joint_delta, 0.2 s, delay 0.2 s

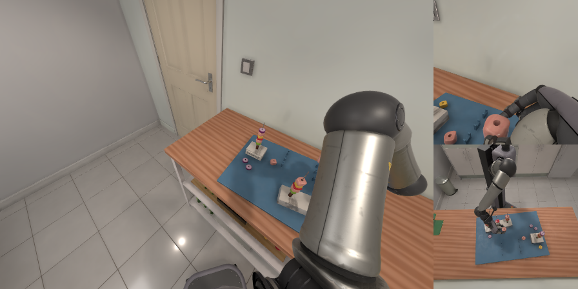R joints 132 21 -71 110 110 -78 -72, 371 -497 202, 54 47 -70, 65 -76 0, 14, tips 13 20 104, 13 55 105, 6 38 53, -8 35 47. Torso joints 822. Base. Camera 129 -21 636, 68 -16 -72, -23 -97 0

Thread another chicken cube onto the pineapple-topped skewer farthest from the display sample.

R566556316522375359461486t502515496i502487496m500500500 T499 B500500500
